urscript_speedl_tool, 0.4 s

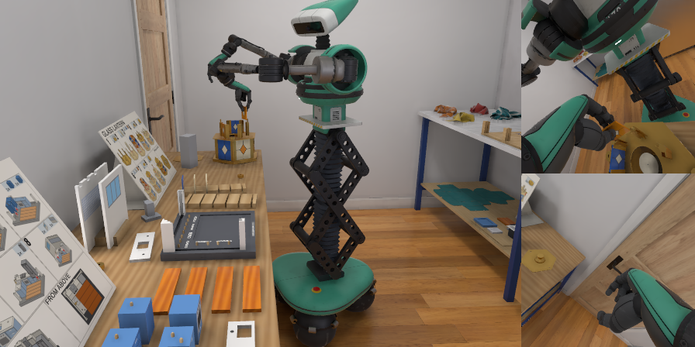R -233 173 2223, 0 100 -1, -99 0 -14, 19, tips 15 24 124, 15 71 125, 6 43 74, -10 40 66, -22 39 59. L -81 282 1932, 5 100 5, -88 7 -47, 0, tips 15 -39 124, 24 -53 125, 7 -53 125, -10 -38 58, -21 -41 52. Base. Camera 513, -1 30 96, 100 2 0

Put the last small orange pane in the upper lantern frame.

speedl(in_tool([0.000, 0.000, 0.000, 0.00, 0.00, 0.00]), a=5) # right
rq_move(206) # right
set_thumb([0.000, 0.000, 0.000]) # right
set_index([0.000, 0.000, 0.000]) # right
set_middle([0.000, 0.000, 0.000]) # right
set_ring([0.000, 0.000, 0.000]) # right
set_little([0.000, 0.000, 0.000]) # right
speedl(in_tool([0.002, 0.002, 0.022, 0.00, 0.00, 0.00]), a=5) # left
rq_move(255) # left
set_thumb([0.000, 0.000, 0.000]) # left
set_index([0.000, 0.000, 0.000]) # left
set_middle([0.000, 0.000, 0.000]) # left
set_ring([0.000, 0.000, 0.000]) # left
set_little([0.000, 0.000, 0.000]) # left
set_base([0.000, 0.000, 0.000])
